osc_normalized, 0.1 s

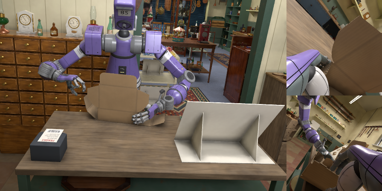R 348 -236 129, 12 53 -84, 19 82 55, 40, tips 15 19 125, 24 74 125, 6 75 125, -10 40 66. L 444 82 63, -7 -99 -9, -98 5 18, 96, tips 20 26 115, 20 -108 123, 4 -113 125, -14 -118 117. Base. Camera 1776 22 630, -94 7 -33, 5 100 7

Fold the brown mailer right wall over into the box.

[-0.003, 0.028, -0.042, 0.000, 0.000, 0.000, 0.16, 0.000, 0.000, 0.000, 0.000, 0.000, 0.000, 0.000, 0.000, 0.000, 0.000, 0.000, 0.000, 0.000, 0.000, 0.000, 0.000, 0.000, 0.000, -1.00, 0.000, 0.000, 0.000, 0.000, 0.000, 0.000, 0.000, 0.000, 0.000, 0.000, 0.000, 0.000, 0.000, 0.000, 0.000]
